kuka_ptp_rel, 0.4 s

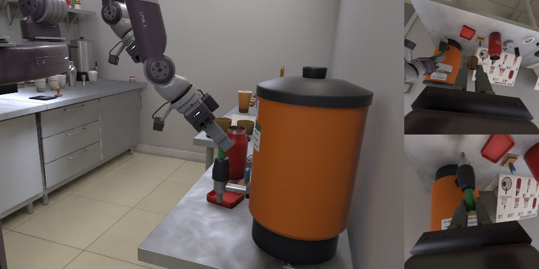R joints 0 35 50 81 -5 -29 5, 566 -180 209, 68 5 -73, -3 100 4, 23. L joints -22 13 32 128 1 -33 -1, 424 46 328, 61 -23 -76, 37 93 1, 21. Torso joints 895. Base. Camera 434 -897 430, 11 96 -27, 99 -10 4

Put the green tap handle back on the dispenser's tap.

R: PTP_REL {A1 0.01, A2 -0.75, A3 0.74, A4 0.89, A5 0.53, A6 -1.13, A7 -0.66}
R: GRIP(49.7)
L: PTP_REL {A1 -0.01, A2 0.08, A3 -0.03, A4 -0.09, A5 0.01, A6 0.07, A7 -0.01}
L: GRIP(16.7)
